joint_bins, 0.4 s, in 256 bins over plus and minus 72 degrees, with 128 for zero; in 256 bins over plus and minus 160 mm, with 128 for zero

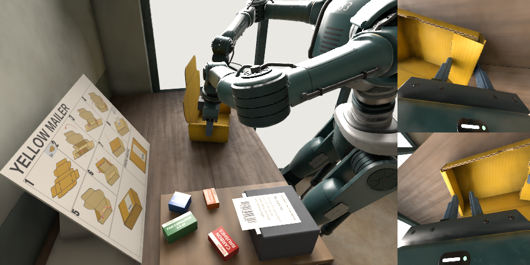R joints 92 28 -108 101 -98 72 -107, 459 -93 896, 12 -1 -99, -4 100 -2, 25. L joints 77 37 -95 105 -106 66 -105, 447 85 875, 13 -21 -97, -6 97 -22, 52. Torso joints 413. Base. Camera 314 782 1296, 20 -82 -53, -97 -22 -3

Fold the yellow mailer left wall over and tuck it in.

128 128 128 128 128 128 128 56 130 117 122 122 124 142 133 120 128 128 128 128
